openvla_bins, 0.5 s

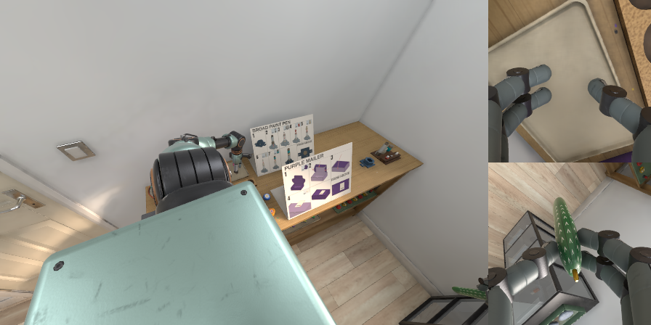R 641 348 421, 34 39 85, 25 -91 32, 13, tips 0 -17 145, 12 14 146, -12 13 146. L -41 38 989, -1 65 76, -13 76 -64, 33, tips 0 26 146, 12 -24 147, -12 -24 147. Base. Head 66 49. Camera 823, 0 -66 -75

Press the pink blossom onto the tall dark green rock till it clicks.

128 128 128 128 128 128 0 128 128 128 128 128 128 128 128 128 123 117 129 143 169 181 67 128 128 128 128 128 128 128 128 128 128 128 128 128 128
